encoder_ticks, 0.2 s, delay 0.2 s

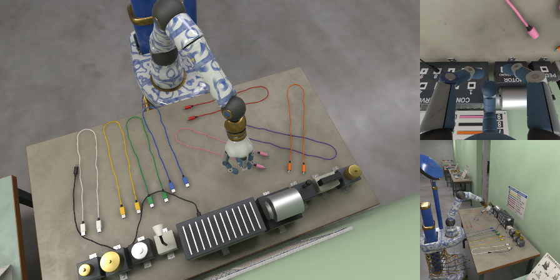R joints -2 18 17 103 -29 30 -22, 613 121 107, 55 1 -84, 42 87 28, 34, tips 0 -21 142, 29 17 146, 17 -11 96. Torso joints 402. Base. Camera 859 -107 1086, -37 15 -92, 33 94 2
2026,2254,2241,3225,1722,2388,1796,34,0,-21,142,29,17,146,17,-11,96,402,0,0,2048

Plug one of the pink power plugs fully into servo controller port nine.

2028,2255,2242,3225,1724,2387,1794,34,0,-20,142,29,17,146,18,-11,95,402,1,65,2048
